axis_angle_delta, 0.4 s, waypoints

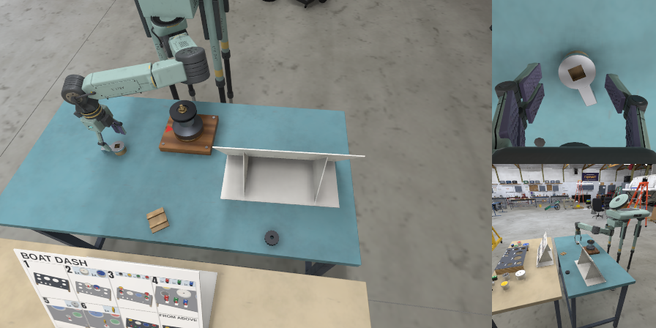R 654 -170 75, 0 0 -100, 98 -18 0, 75. Base. Camera 1204 422 858, -52 -8 -85, -10 99 -3

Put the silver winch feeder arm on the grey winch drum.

position: 0.2 -0.5 -0.9; rotation: -0.32 -0.32 0.89 1.0
base: 0.0 0.0 0.0
